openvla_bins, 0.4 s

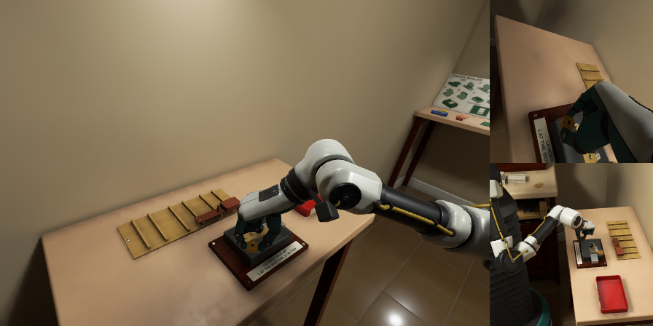R 16 165 512, -12 87 47, -99 -13 -1, 10, tips 15 29 124, 16 64 125, 6 45 63, -10 43 56, -22 41 51. Base. Camera 1313, 9 -88 -47

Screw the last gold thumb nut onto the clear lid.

128 128 128 123 179 154 0 128 128 128 128 128 128 128 128 128 128 128 128 128 128 128 128 128 128
